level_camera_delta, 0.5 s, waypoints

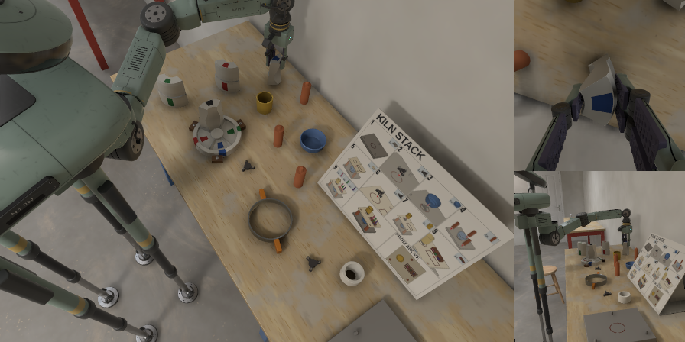R 83 870 963, 0 100 0, -83 0 56, 36. Base. Camera 1788, 1 86 51, 100 -1 0

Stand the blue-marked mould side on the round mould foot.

R493383487500540501466 B500500500
